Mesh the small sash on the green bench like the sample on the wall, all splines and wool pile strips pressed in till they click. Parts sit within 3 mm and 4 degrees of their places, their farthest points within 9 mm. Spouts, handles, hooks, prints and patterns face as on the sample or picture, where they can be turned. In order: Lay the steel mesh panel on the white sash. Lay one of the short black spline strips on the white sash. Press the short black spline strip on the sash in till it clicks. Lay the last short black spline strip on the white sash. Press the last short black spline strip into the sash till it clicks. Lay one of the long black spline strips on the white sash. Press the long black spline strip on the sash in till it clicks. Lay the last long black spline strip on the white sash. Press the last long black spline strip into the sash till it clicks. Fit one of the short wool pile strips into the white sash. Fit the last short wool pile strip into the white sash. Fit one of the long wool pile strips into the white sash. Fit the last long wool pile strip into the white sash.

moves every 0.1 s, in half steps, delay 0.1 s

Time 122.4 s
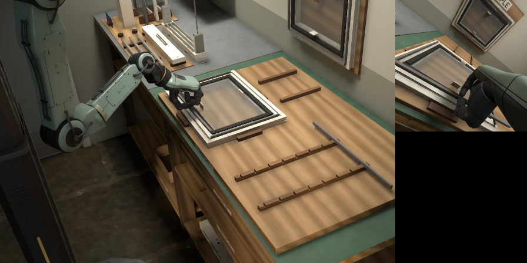C535 R472728611509600502595491531000t522544629i525566631m508554575r487551567e388687528

hold
hold
R501500498
hold
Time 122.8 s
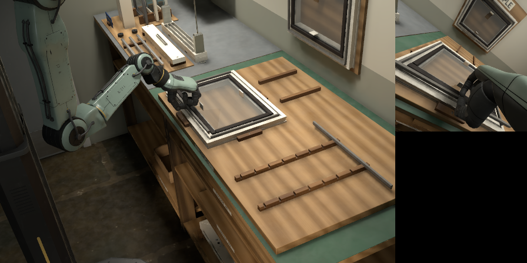C535 R470730613508600502594491532000t522544629i525566631m508554575r487551567e389687528

R500504500
R500510500501498498500
R500512500501496498500
R500510500
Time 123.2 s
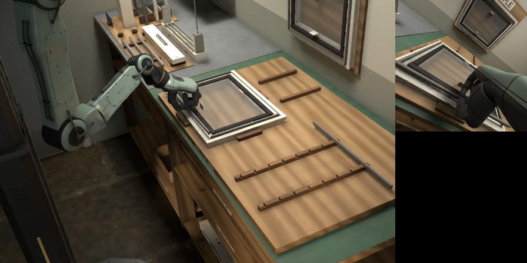C535 R470731613509600503594491532000t522544629i525566631m508554575r487551567e389687528

R500504500502500501500
R500502500502504501500
R500502500500504500500
R500502500
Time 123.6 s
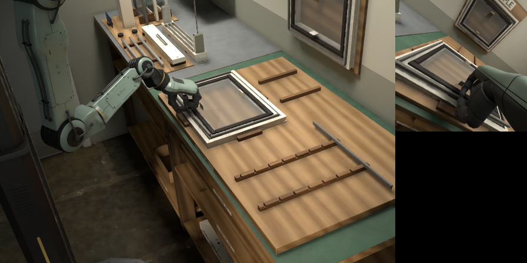C535 R470732613509600504594491532000t522544629i525566631m508554575r487551567e389687527

R500504500500502500500
R500506500500500500500
R500506500
R501506498502500501500
